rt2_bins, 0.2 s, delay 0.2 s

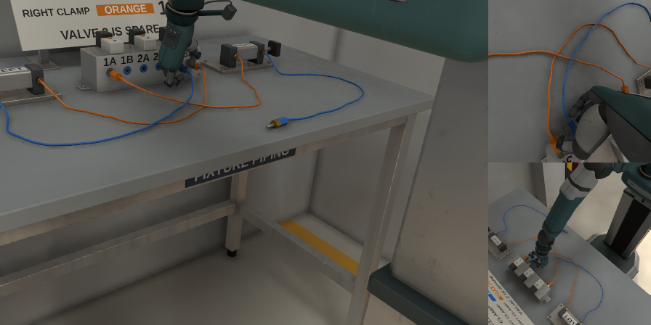R 665 -179 33, 42 -63 -66, -3 71 -70, 10, tips 18 29 106, 18 64 107, 6 44 74. Camera -226 462 358, 66 -62 -43, -65 -76 9

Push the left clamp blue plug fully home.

0 128 128 128 128 128 128 247 128 132 128 128 124 128 128 128 128
